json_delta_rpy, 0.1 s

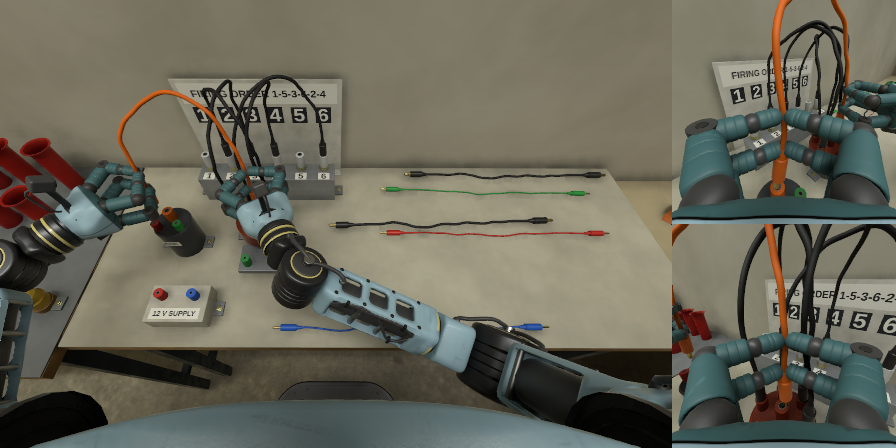R 473 161 189, 87 49 0, 49 -87 -1, 0, tips 19 -7 110, 19 9 110, -19 9 110, -19 -8 110. L 457 315 202, 76 -65 0, -65 -76 0, 0, tips 19 8 109, 19 -9 110, -19 -6 108, -19 6 108. Base. Head 0 57. Camera 122 2 571, 54 0 -84, 0 -100 0

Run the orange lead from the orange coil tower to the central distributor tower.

{"right": {"position": {"x": 0.1, "y": 0.4, "z": 0.0}}}
